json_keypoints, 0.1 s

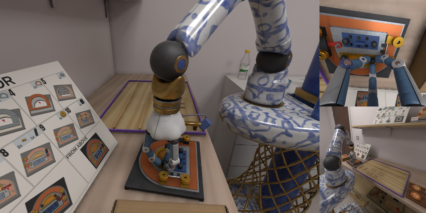R 457 342 41, 2 0 -100, 49 87 1, 14, tips 0 -15 147, 13 8 146, -13 7 147. Base. Camera 451 669 348, 5 -90 -42, -100 -6 1
{"arm": {"points": [454.9, 341.9, 161.3, 448.9, 326.9, 41.2, 465.4, 356.2, 41.4], "thumb": [0.0, -14.7, 146.6], "index": [13.3, 7.5, 146.5], "middle": [-12.6, 7.1, 146.6]}, "base": [0.0, 0.0, 0.000]}

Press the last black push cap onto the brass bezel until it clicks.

{"arm": {"points": [454.9, 341.9, 161.2, 447.9, 325.0, 41.1, 466.4, 358.0, 41.4], "thumb": [0.0, -17.1, 146.7], "index": [14.2, 7.9, 146.6], "middle": [-14.9, 8.3, 146.7]}, "base": [0.0, 0.1, 0.000]}
